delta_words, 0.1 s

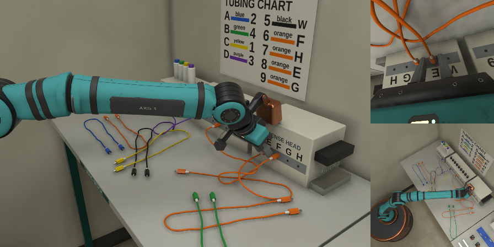R 211 470 827, 52 79 33, -54 0 84, 27. Camera 1384, -1 42 91, 100 3 0

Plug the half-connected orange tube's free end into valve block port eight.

R left 9 up 11 near 6 tipaway 0
